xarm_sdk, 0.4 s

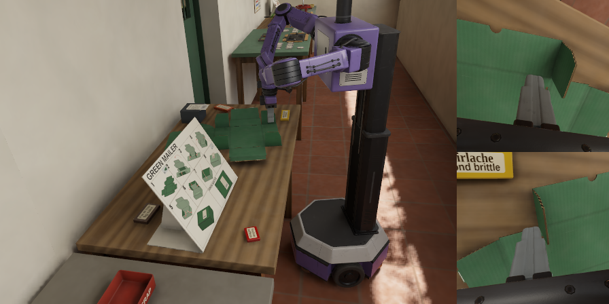R 357 -192 111, 0 24 -97, 1 97 24, 0. L 364 39 116, 0 0 -100, 1 100 0, 0. Base. Camera 516 1535 781, 3 -88 -48, -100 1 -8
right.set_servo_cartesian([356.6, -192.4, 110.7, 166.0, -0.1, 179.6])
right.set_gripper_position(0)
left.set_servo_cartesian([364.1, 39.4, 116.2, 179.7, 0.0, 179.4])
left.set_gripper_position(0)
base.move(0.0, 0.0, 0.0)

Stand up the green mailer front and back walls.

right.set_servo_cartesian([355.0, -171.1, 108.6, 171.4, 7.5, 178.5])
right.set_gripper_position(326)
left.set_servo_cartesian([358.5, 35.9, 110.7, 175.5, 3.8, 171.7])
left.set_gripper_position(190)
